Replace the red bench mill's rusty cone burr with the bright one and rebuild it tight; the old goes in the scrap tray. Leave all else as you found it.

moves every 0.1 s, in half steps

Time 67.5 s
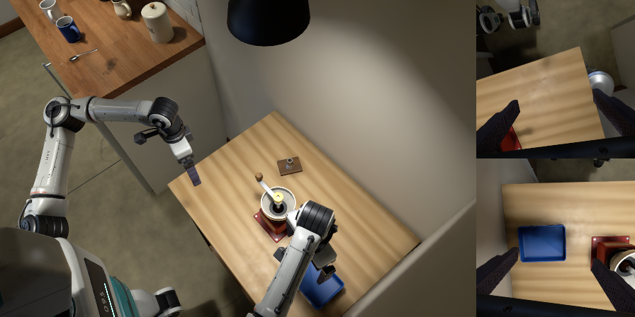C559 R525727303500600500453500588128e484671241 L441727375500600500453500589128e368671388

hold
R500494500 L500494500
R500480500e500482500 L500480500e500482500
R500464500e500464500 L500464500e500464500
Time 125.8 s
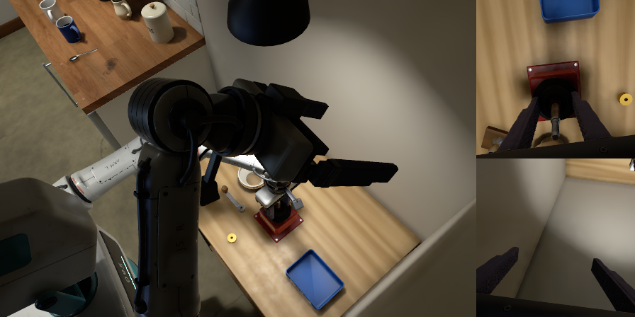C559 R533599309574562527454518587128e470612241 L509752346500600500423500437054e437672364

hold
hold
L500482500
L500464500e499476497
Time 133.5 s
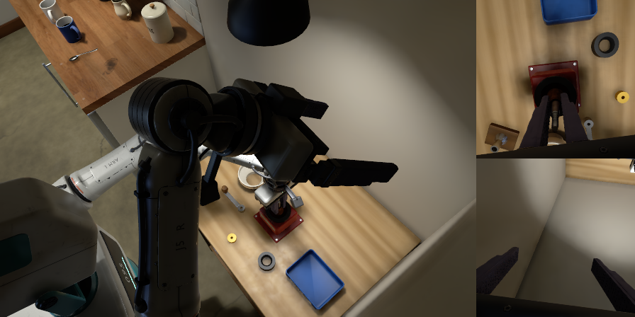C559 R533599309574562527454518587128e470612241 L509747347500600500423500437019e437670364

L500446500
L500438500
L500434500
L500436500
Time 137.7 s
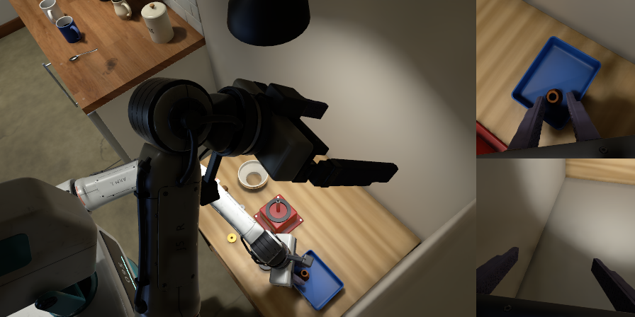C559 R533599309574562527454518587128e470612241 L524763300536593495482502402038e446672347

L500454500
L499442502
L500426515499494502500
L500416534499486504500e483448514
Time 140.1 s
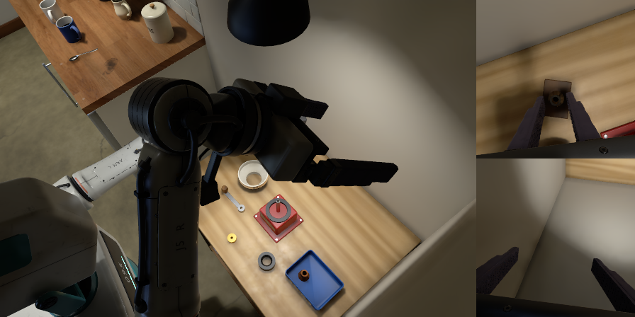C559 R533599309574562527454518587128e470612241 L523757395525596512544500410038e434680369

hold
L500498500500498500500
hold
hold
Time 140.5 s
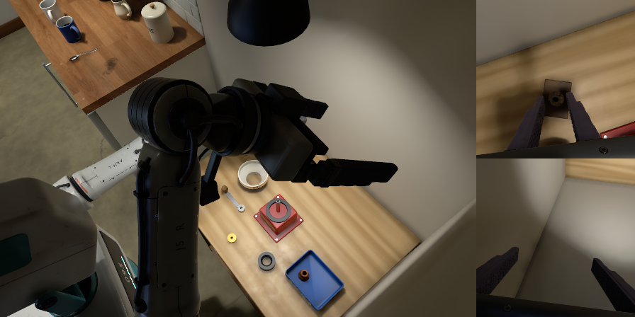C559 R533599309574562527454518587128e470612241 L522756395525596512545500411038e434680369

L497520501
L497538501
L497538501
L500526500
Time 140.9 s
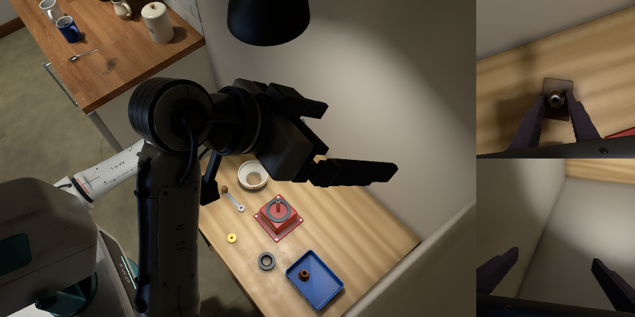C559 R533599309574562527454518587128e470612241 L522763396524596512545500411038e434683368

L500514500
hold
hold
L499498502500500500462
hold
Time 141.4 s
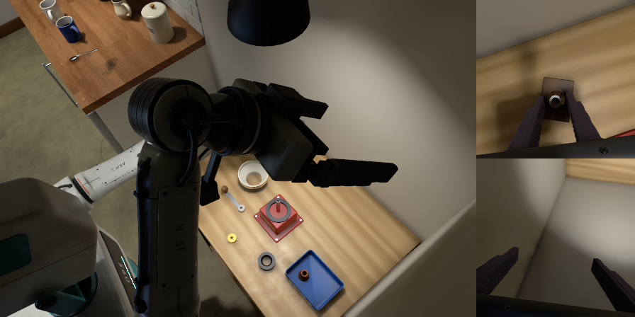C559 R533599309574562527454518587128e470612241 L522764396525596512545500411038e434684368

L500500500
hold
hold
hold
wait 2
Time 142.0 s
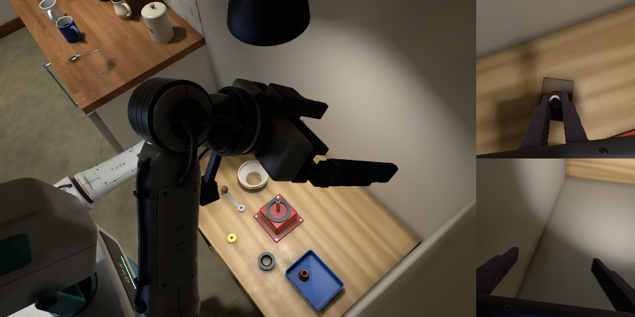C559 R533599309574562527454518587128e470612241 L522764396525596512545500411019e434684368

L500484500
L500464500
L500446500
L499438497500502500500
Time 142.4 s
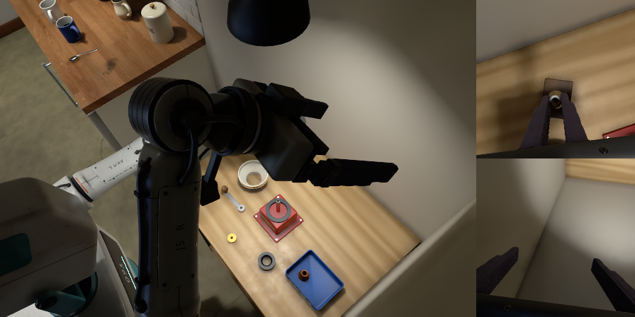C559 R533599309574562527454518587128e470612241 L522757396525596512545500411019e434680369

L497434489499516502500
L494432479499528504500
L491434468499532504500
L489438455499534504500e482454511
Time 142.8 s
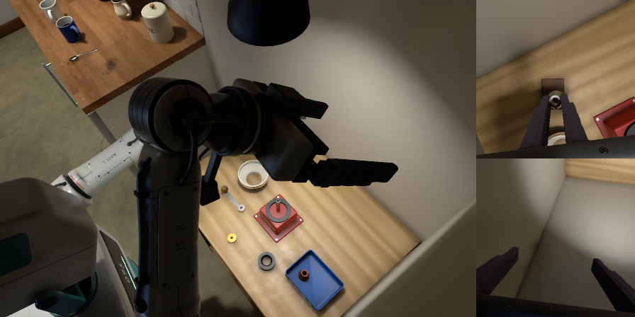C559 R533599309574562527454518587128e470612241 L521743391525597508528501404019e431671372

L487444448499534502500
L485448443499534502500
L484452438497534501500
L485454436497534501500
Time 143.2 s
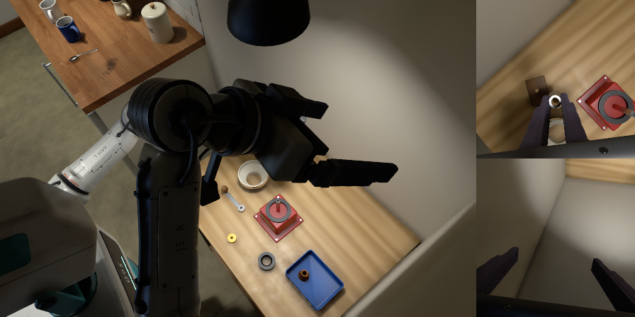C559 R533599309574562527454518587128e470612240 L518731379525597501502501400019e426663375

L483458436497534501500
L483460434499534502500
L482464431498534499500
L483468429498534499500
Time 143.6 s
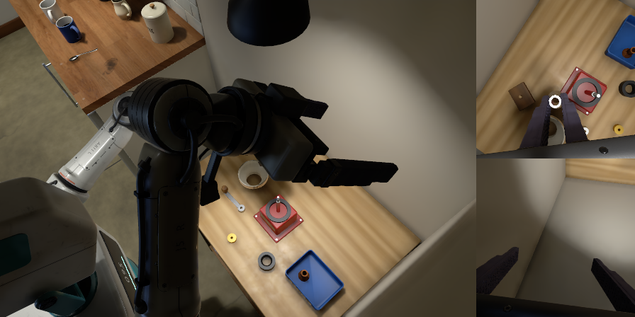C559 R533599309574562527454518587128e470612241 L514722364524597494476500403019e423658376

L483472429499534497500
L482478431499534497500
L485490443499532497500
L489504457499530497500
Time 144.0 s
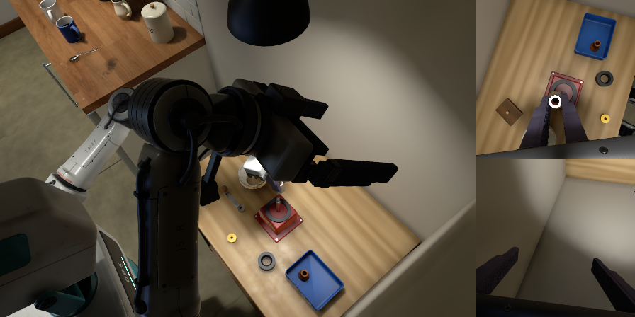C559 R533599309574562527454518587128e470612241 L510718350523596488452501412019e421655377

L493518475497520497500
L498524493
L500516500
hold
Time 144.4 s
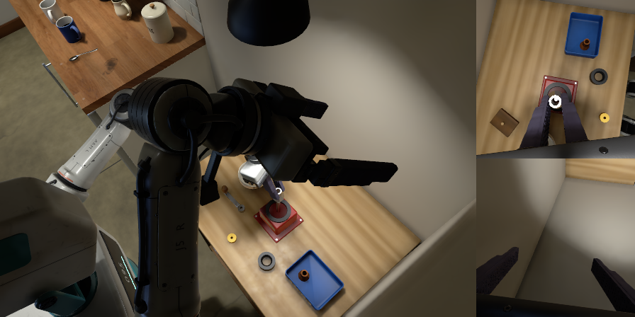C559 R533599309574562527454518587128e470612241 L509721346523596484444500417019e421658378

hold
hold
L499504502
L500512500
L500524500
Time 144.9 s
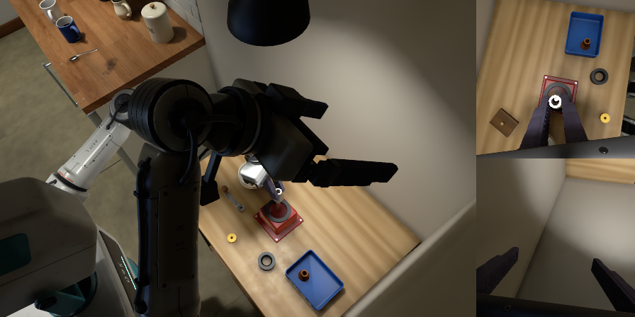C559 R533599309574562527454518587128e470612241 L509723346523596485445500417019e421658378

L500536500
L500542500
L500546500
L500558500e506516500
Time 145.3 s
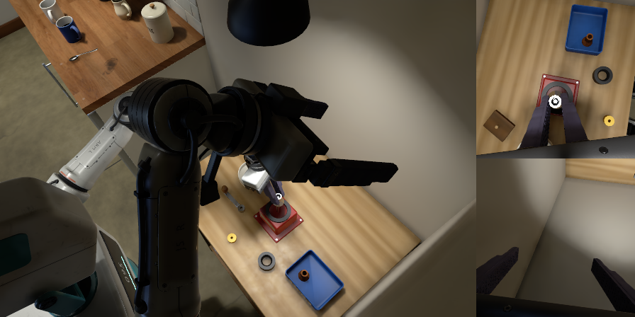C559 R533599309574562527454518587128e470612241 L509732346523596485445500417019e422663379

L500568500e506526502
L500564500e508532502
L498554499500500500500e506526502
L498540499e504514499
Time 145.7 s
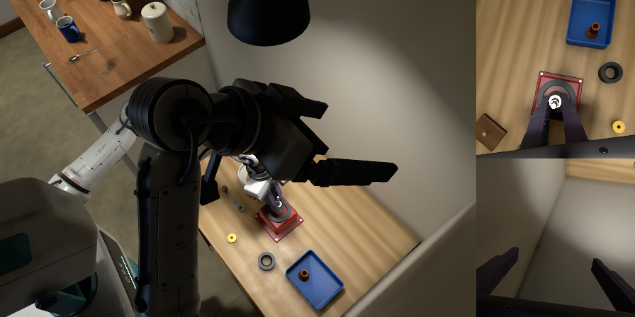C559 R533599309574562527454518587128e470612241 L509746347523596485445500417019e423668379

L500528500e504512499
L500514500
hold
hold
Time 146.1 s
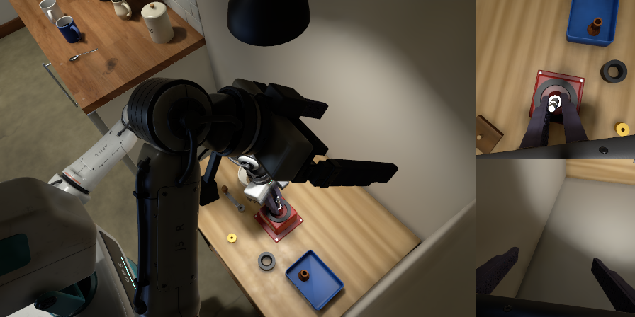C559 R532599309574562527454518587128e470612240 L509749346523596485445500417019e423670379

L500502500499500502519
hold
hold
hold
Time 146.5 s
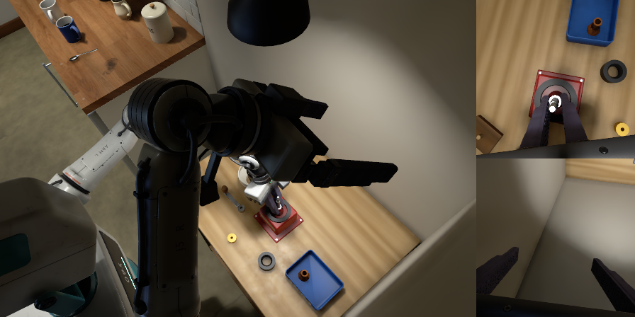C559 R532599309574562527454518587128e470612240 L509749346523596484445500417022e423670379

hold
hold
L500490500
L500474500
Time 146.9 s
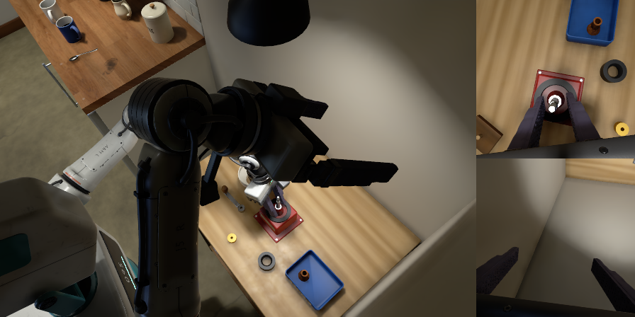C559 R533599309574562527454518587128e470612241 L509749346523596484445500417038e423670379

L500454500
L500438500
L498424499502502501534
L498408499505506504500
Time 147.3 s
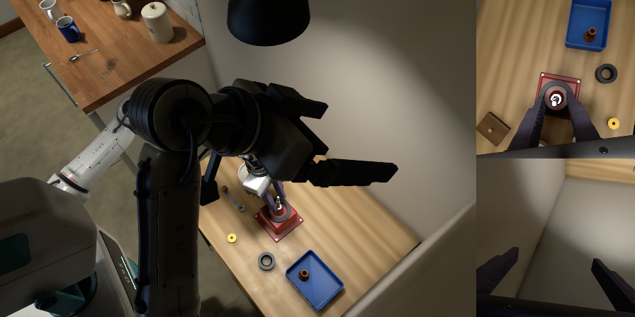C559 R533599309574562527454518587128e470612241 L509736347523596485444500417038e422664379

L497402495506508506500
L497400489506508506500
L492412472506508506500
L486430451506508506500
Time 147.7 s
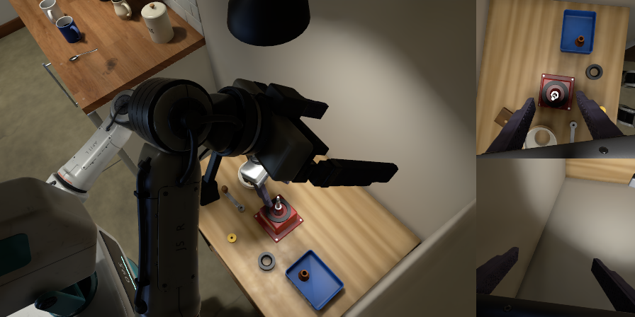C559 R533599309574562526454518587128e470612241 L508714343518598488439502421072e424653373

L483472436506508506500
L480524431505508506500e516488476
L481564435505508506500e518506483
L485580443505508506500
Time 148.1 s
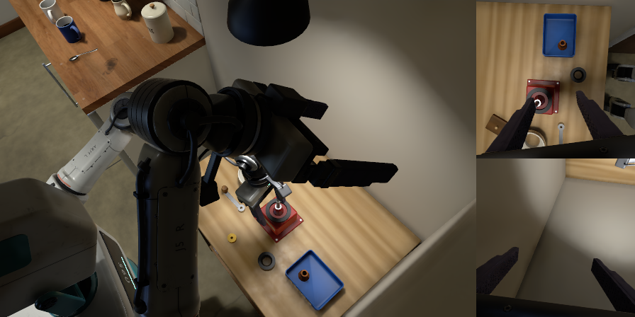C559 R532599309574562527454518587128e470612241 L504717329513599492434502425072e428651368

L487586448505508506500
L487590454505510506500
L486592458505510506500
L489592463505508506500
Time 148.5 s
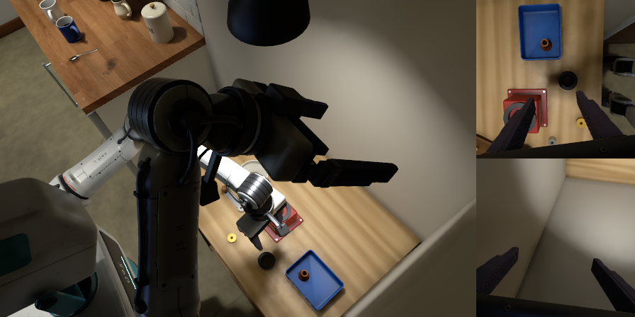C559 R533599309574562527454518587128e470612241 L501737319508600495429502430072e434658364

L490592465505508506500
L491594470504508508500
L493586477504508508500
L495572488505508506500
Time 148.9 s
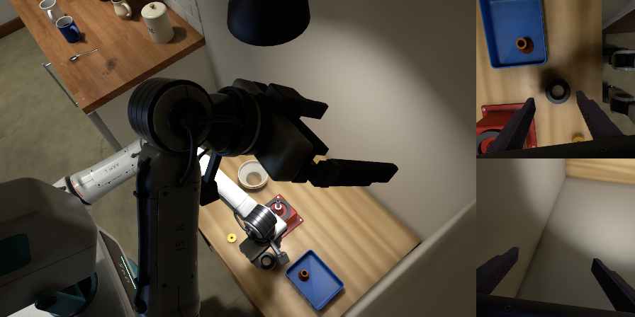C559 R533599309574562526454518587128e470612241 L499757312502600498425500434072e441668357

L497548495503506503500
L499520497502504501500
hold
hold
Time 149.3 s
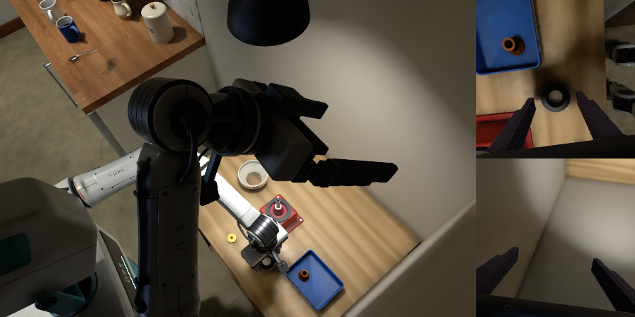C559 R533599309574562527454518587128e470612241 L498763311500600500423500437072e442672355

hold
L500516500
L500532500
L500530500
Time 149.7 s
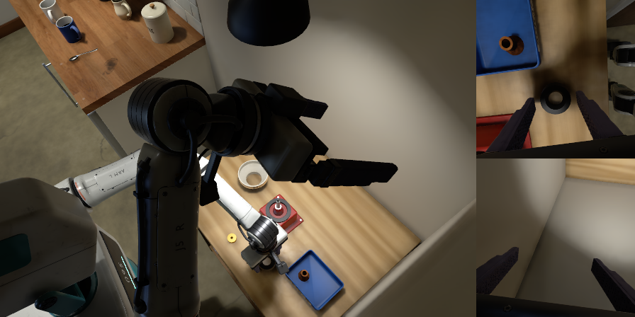C559 R532599309574562527454518587128e470612241 L498767311500600500423500437072e442674355

L500520500
L500510500
hold
hold
L500500500500500500460
